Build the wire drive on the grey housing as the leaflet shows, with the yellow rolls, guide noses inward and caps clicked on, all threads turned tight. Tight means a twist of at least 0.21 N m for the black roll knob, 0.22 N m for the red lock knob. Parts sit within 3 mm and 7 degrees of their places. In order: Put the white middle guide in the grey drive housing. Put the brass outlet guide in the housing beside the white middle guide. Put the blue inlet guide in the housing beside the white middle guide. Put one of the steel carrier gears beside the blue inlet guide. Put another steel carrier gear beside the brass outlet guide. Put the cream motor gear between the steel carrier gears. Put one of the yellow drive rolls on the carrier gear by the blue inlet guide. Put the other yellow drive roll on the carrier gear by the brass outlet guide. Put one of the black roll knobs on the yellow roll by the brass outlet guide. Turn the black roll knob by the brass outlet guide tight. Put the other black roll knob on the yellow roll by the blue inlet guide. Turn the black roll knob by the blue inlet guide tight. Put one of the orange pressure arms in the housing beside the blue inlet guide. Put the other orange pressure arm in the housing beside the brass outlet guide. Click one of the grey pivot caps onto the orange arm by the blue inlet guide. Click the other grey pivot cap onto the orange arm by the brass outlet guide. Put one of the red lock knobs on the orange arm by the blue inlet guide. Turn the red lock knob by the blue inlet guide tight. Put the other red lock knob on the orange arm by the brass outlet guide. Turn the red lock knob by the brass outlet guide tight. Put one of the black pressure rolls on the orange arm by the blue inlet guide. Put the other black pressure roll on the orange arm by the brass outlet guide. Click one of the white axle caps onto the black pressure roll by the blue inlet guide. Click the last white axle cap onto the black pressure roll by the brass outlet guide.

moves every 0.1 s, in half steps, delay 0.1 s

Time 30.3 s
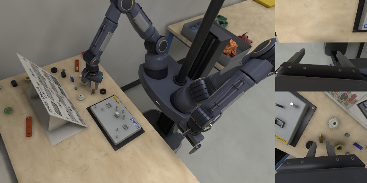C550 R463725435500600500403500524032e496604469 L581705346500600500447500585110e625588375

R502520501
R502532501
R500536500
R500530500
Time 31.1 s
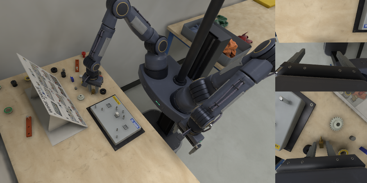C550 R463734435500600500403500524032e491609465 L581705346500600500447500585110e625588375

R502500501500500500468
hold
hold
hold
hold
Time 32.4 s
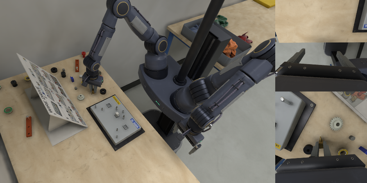C550 R463732435500600500403500524013e492608465 L581705346500600500447500585110e625588375

R527442474500474500500
R550448451500454500500
R567460435500438500500
R576464423500426500500
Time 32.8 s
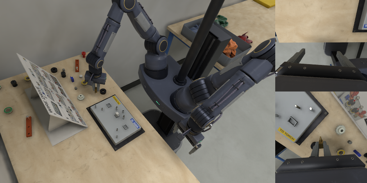C550 R470722427500600500400500500013e498602467 L582705346500600500447500585110e625588375

R573466426500428500500
R567470435500436500500
R558480445500446500500
R542504459500460500500
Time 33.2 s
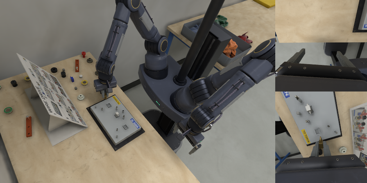C550 R484715413500600500411500454013e502600464 L582705346500600500447500585110e625588375

R528524472498474499500
R514530487498488499500
R507524498
R501514502
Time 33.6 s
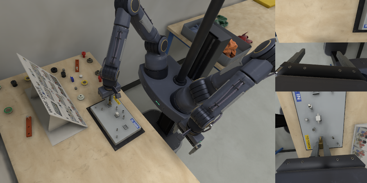C550 R489720407500600500420500440013e501602458 L581705346500600500448500585110e625588375

R501504504500500500500
hold
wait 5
R500500500
R500504500500498500500
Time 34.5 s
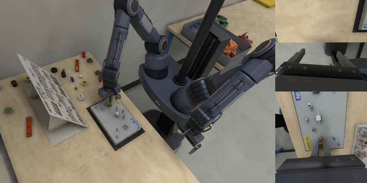C550 R489721407500600500420500440013e501603457 L582705346500600500447500585110e625588375

R500508500
R499508502
R499510502
R501510502
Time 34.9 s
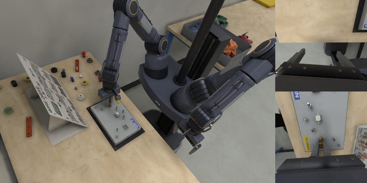C550 R489723407500600500420500439013e500604456 L582705346500600500447500585110e625588375

R501510502
R499510502
R500506500
hold
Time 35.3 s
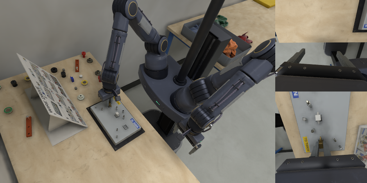C550 R489725407500600500420501439013e499605455 L582705346500600500447500585110e625588375

hold
R501498502500500500500
hold
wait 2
R501498502500500500510
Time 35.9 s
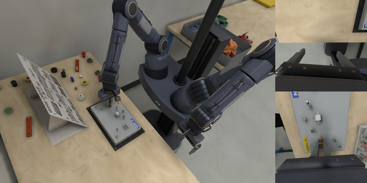C550 R489725407500600501420501439013e499605455 L582705346500600500447500585110e625588375

R501498502500500500509
hold
hold
hold
hold
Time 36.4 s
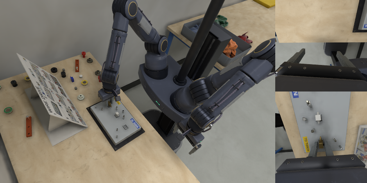C550 R489725407500600501420501439022e499605455 L582705346500600500447500585110e625588375

R500494500
R500482500
R497462503
R491440510
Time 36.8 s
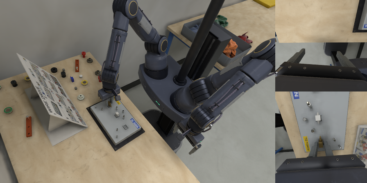C550 R489723407501600501420501439022e500605456 L582705346500600500447500585110e625588375

R474432522498500501510
R448452542
R424478561500500500500
R407496573
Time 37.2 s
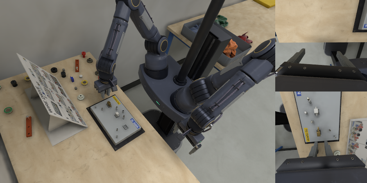C550 R481712413500600500420500439022e502600466 L582705346500600500447500585110e625588375

R399502579
R401504580
R401504580
R399504579500502500500
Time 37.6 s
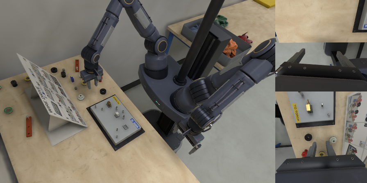C550 R461712429500600500421500439032e496602476 L581705346500600500447500585110e625588375

R401506578
R399504579
R404508576
R411516570
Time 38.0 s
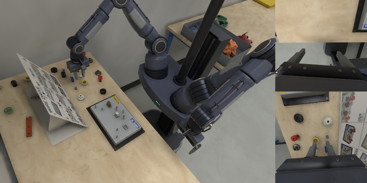C550 R440714445501600500420500440032e490607483 L581705346500600500447500585110e625588375

R429528558
R453542537
R477548519
R494540509
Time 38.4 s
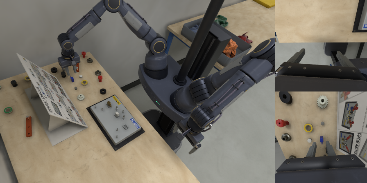C550 R427720455501600500420501440032e483615487 L581705346500600500447500585110e625588375

R499524502
hold
R502502499
R502498501
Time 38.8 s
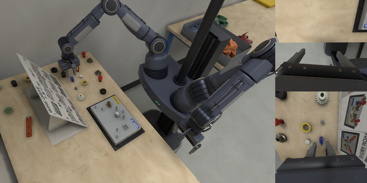C550 R427725455501600500420500440032e481619486 L581705346500600500447500585110e625588375

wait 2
R502510501500502500500
R502520501
R502532501
R502536501
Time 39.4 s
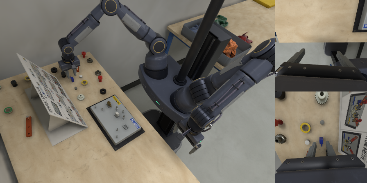C550 R427727455501600500419500441032e480620486 L581705346500600500447500585110e625588375

R502532501
R502520501
R502508501
hold
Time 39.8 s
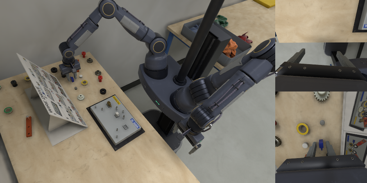C550 R427734455501600500420500441032e478623485 L581705346500600500447500585110e625588375

hold
R499498502499500502468
hold
R502500501
hold
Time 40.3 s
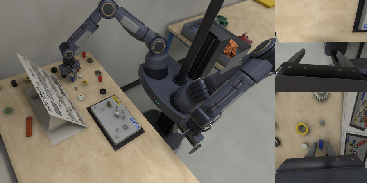C550 R426734455500600500419500441032e478623485 L581705346500600500447500585110e625588375

hold
hold
hold
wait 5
R502480501
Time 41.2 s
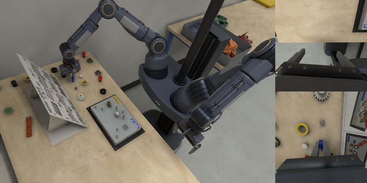C550 R427734455500600500419500441013e478624485 L581705346500600500447500585110e625588375

R504460499
R516432488
R535422470
R562432444
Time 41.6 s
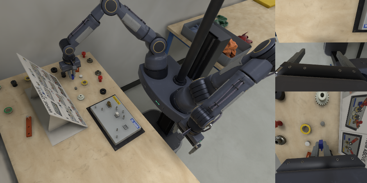C550 R428725454500600500419499441013e480619486 L581705346500600500447500585110e625588375

R586460423
R600478410
R600486408
R605490407
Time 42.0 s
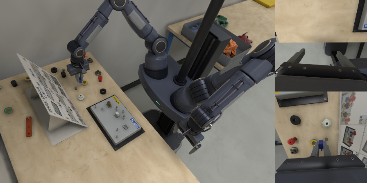C550 R445717438499600500419499441013e488609481 L581705346500600500447500585110e625588375

R602490409
R605488407
R602488409
R602490409
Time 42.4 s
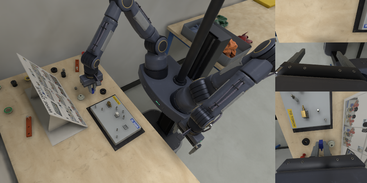C550 R466715418499600500419500441013e495604470 L581705346500600500447500585110e625588375

R602490409501498498500
R605490407
R603488407
R605488407
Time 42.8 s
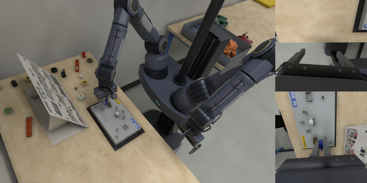C550 R487713399500600501420500440013e501603458 L581705346500600500447500585110e625588375

R602490411
R594496417
R586504423
R564526444
